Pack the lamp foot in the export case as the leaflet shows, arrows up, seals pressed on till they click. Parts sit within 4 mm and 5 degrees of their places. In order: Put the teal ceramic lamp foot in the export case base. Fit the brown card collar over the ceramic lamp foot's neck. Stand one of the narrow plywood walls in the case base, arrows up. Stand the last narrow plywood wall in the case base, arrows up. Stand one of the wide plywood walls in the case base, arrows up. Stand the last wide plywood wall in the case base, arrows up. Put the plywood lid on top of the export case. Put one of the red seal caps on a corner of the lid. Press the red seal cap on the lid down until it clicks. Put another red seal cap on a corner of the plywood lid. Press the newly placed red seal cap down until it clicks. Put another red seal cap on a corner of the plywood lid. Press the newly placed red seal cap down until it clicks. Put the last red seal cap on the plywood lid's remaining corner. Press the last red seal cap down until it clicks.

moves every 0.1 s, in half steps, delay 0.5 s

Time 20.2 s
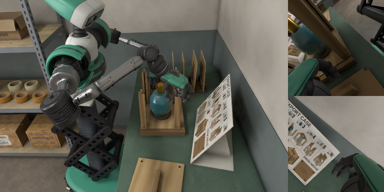C534 R527629433500600500600500492040t515519624i524574625m506574626r490541566l479540559e430608398 L506703576500600500501500600044t515482624i524424625m506424625r490460566l478461560e441641646

L500528500t500497500i500504500m500504500
L500514500t500497500i500504500m500504500
L500504500t499497500i500504500m500504500
Lt499497500i500504500m500504500
Lt500496500i500504500m500504500
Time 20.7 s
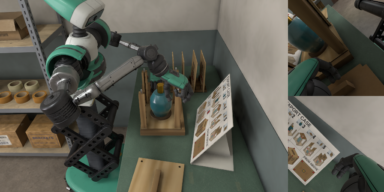C534 R527629433500600500600500492040t515519624i524574625m506574626r490541566l479540559e430608398 L507712576500600500502500600033t515477624i524429625m506429625r490460566l478461560e442647643

Lt500496500i500504500m500504500
Lt500496500i500504500m500504500
Lt500496500i500504500m500504500
Lt500496500i500504500m500504500
Lt500496500i500504500m500504500
